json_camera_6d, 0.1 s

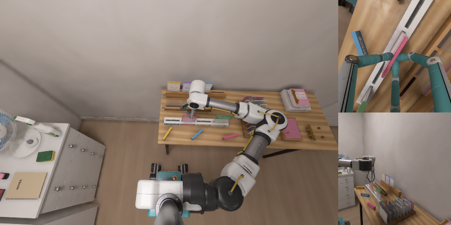R 143 17 1008, -1 47 88, 4 -88 47, 2, tips 0 -9 199, 5 5 198, -4 5 199. Base. Camera 1063, 0 -43 -91
{"arm": {"position": [0.143, 0.017, 1.008], "rotation": [-0.999, -0.043, 0.013, 0.044, -0.883, 0.468], "gripper": 0.002, "thumb": [0.000, -0.009, 0.199], "index": [0.005, 0.005, 0.198], "middle": [-0.004, 0.005, 0.199]}, "base": [0.000, 0.000, 0.000]}

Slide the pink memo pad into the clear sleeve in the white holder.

{"arm": {"position": [0.143, 0.018, 1.010], "rotation": [-0.999, -0.043, 0.012, 0.044, -0.884, 0.466], "gripper": 0.002, "thumb": [0.000, -0.010, 0.199], "index": [0.006, 0.005, 0.198], "middle": [-0.005, 0.005, 0.199]}, "base": [0.000, 0.000, 0.000]}
